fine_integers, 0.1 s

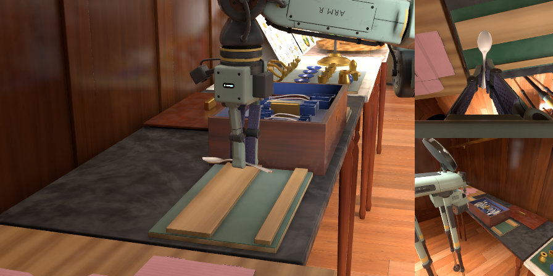R 500 502 907, 0 1 -100, -19 -98 -1, 5. Base. Camera 265 1359 1197, 31 -91 -28, -95 -31 -2
49974,50196,90738,-31173,2954,-58,544,0,0,0

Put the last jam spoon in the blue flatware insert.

50268,44795,92638,-30556,7287,43,0,2,-4,0
